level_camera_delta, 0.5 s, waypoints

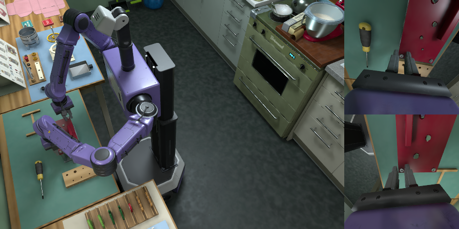R -542 1207 913, 0 100 0, -80 0 -59, 20. L -534 1207 706, 0 100 0, 88 0 47, 19. Base. Camera 1309, 1 79 61, 100 -1 0

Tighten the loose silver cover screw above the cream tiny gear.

R500500500500467500498 L500500500500467500498 B500500500
